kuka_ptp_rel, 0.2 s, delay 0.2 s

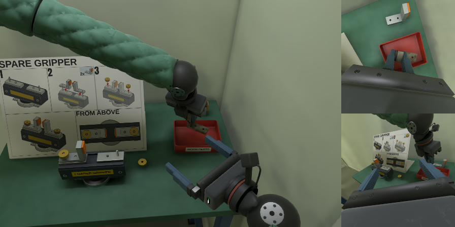R joints -21 15 11 125 90 -52 110, 552 -247 1076, 66 75 -7, 75 -66 4, 110. L joints 81 3 -115 81 59 -54 -106, 794 -227 974, 37 -14 -92, -35 -94 0, 18. Torso joints 945. Camera 160 -253 1539, 74 10 -66, 15 -99 2

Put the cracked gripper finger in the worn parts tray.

L: PTP_REL {A1 -0.01, A2 -0.03, A3 0.00, A4 -0.06, A5 0.03, A6 0.00, A7 -0.04}
L: GRIP(0.0)
